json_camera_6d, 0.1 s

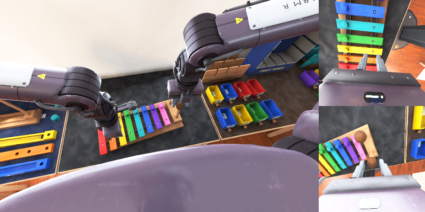R 85 -10 507, 0 50 87, 100 -5 3, 44. L -166 101 514, 0 50 87, 33 82 -47, 26. Base. Camera 1368, 0 -49 -87
{"right": {"position": [0.085, -0.010, 0.507], "rotation": [-0.058, -0.866, 0.497, 0.998, -0.050, 0.030], "gripper": 0.044}, "left": {"position": [-0.166, 0.101, 0.514], "rotation": [0.945, -0.284, 0.161, 0.326, 0.820, -0.470], "gripper": 0.026}, "base": [0.000, 0.000, 0.000]}

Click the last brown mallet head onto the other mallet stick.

{"right": {"position": [0.085, -0.030, 0.472], "rotation": [-0.060, -0.865, 0.498, 0.998, -0.052, 0.030], "gripper": 0.044}, "left": {"position": [-0.166, 0.088, 0.489], "rotation": [0.945, -0.284, 0.160, 0.326, 0.820, -0.470], "gripper": 0.040}, "base": [0.000, 0.000, 0.000]}
